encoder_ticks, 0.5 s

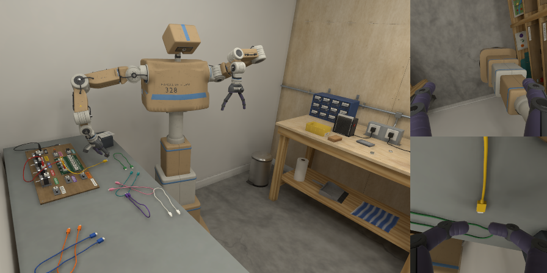R joints 2 84 -51 92 -56 14 -125, 94 -483 47, -26 35 -90, -81 -58 0, 25, tips 0 -21 130, 0 21 130. L joints 130 40 -104 124 -84 31 -99, 314 262 377, 0 0 -100, 0 -100 0, 126, tips 0 75 146, 0 -74 147. Torso joints 716. Base. Camera 1660 -509 814, -85 37 -38, 38 92 6
2071,3008,1466,3097,1414,2209,626,25,0,-21,130,0,21,130,3522,2507,865,3454,1094,2406,925,126,0,75,146,0,-74,147,716,0,0,2048

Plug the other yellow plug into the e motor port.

2073,2983,1461,3071,1409,2198,598,26,0,-22,129,0,21,130,3522,2507,865,3454,1094,2406,926,126,0,75,146,0,-74,147,716,0,0,2048
